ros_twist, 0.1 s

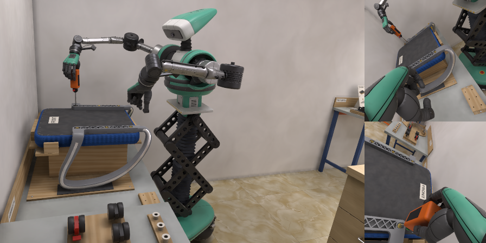R 599 -252 439, -3 -1 -100, 35 94 -2, 36, tips 18 17 124, 21 68 126, 4 68 125, -13 60 121, -27 63 110. L 366 445 437, 1 0 -100, -16 99 0, 13, tips 17 -27 106, 17 -66 107, 6 -43 74, -10 -41 65, -21 -39 59. Base. Camera 622 1466 739, -37 -88 -30, -93 36 10

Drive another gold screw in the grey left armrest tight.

right_twist: {linear: {x: 0.000, y: -0.004, z: 0.001}, angular: {x: 0.09, y: 0.02, z: 0.62}}
right_gripper: {position: 0.021}
right_thumb: {thumb_x: 0.000, thumb_y: 0.000, thumb_z: 0.000}
right_index: {index_x: 0.000, index_y: 0.000, index_z: 0.000}
right_middle: {middle_x: -0.002, middle_y: 0.009, middle_z: -0.003}
right_ring: {ring_x: -0.004, ring_y: 0.015, ring_z: 0.016}
right_little: {little_x: 0.000, little_y: 0.000, little_z: 0.000}
left_twist: {linear: {x: 0.000, y: 0.000, z: 0.000}, angular: {x: 0.00, y: 0.00, z: 0.00}}
left_gripper: {position: 0.013}
left_thumb: {thumb_x: 0.000, thumb_y: 0.000, thumb_z: 0.000}
left_index: {index_x: 0.000, index_y: 0.000, index_z: 0.000}
left_middle: {middle_x: 0.000, middle_y: 0.000, middle_z: 0.000}
left_ring: {ring_x: 0.000, ring_y: 0.000, ring_z: 0.000}
left_little: {little_x: 0.000, little_y: 0.000, little_z: 0.000}
cmd_vel: {linear: {x: 0.000, y: 0.000}, angular: {z: 0.00}}
